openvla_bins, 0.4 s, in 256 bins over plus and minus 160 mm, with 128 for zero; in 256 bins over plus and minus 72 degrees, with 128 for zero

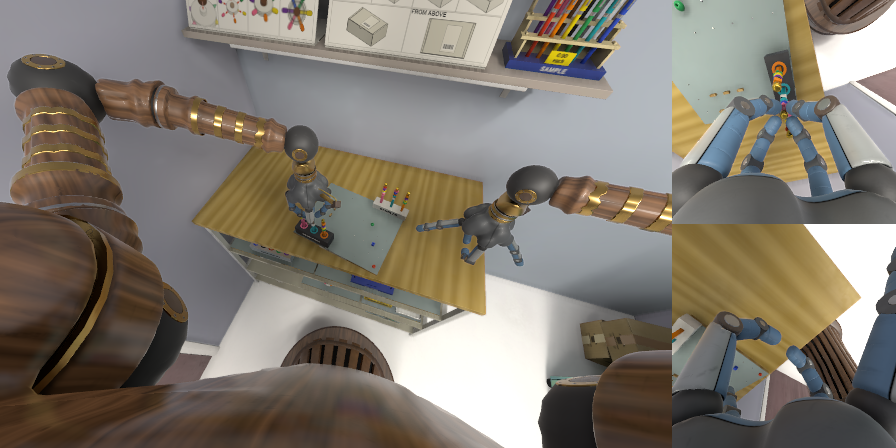R 403 73 701, 0 54 84, -40 77 -50, 18, tips 0 -19 163, 146 0 157, 0 19 163, -146 0 158. L -83 -34 760, -1 54 84, 8 84 -54, 17, tips 0 18 178, 18 0 179, 1 -18 179, -18 0 179. Base. Camera 1621, 0 -54 -84

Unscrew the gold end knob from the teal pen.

128 128 128 128 128 128 24 128 128 128 128 128 128 128 128 128 128 128 128 127 128 128 128 166 190 22 128 128 128 128 128 128 128 128 128 128 128 128 128 128 128
